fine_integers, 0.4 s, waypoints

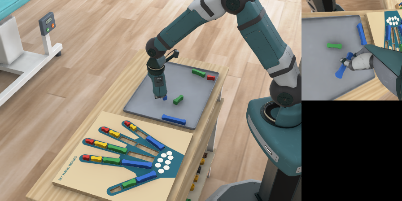R 399 -340 49, -3 -60 -80, 5 80 -60, 0, tips 48 46 118, 20 46 120, 5 41 64. Base. Camera 727 819 1001, -19 -75 -64, -97 25 0
39863,-34010,4867,-872,-29622,9952,0,4810,4609,11826,2049,4551,11994,537,4058,6425,0,0,0

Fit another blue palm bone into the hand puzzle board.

40612,-32786,6030,-2893,-29083,9764,0,4609,4825,11787,2043,4503,11928,540,3990,6456,6,-3,-1
